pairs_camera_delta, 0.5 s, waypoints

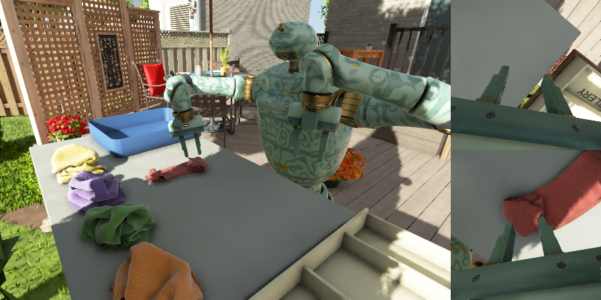R -114 7 907, 17 90 41, -98 20 -5, 34. L 206 10 646, -1 92 40, 86 21 -47, 50. Base. Camera 1232, 1 -92 -39

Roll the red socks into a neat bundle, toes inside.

R: position x=+18 y=-6 z=-2 rotation rx=-1.5 ry=-5.2 rz=+8.5 | L: position x=+0 y=+0 z=+0 | base forward=+0 left=+0 turn_left=+0.0
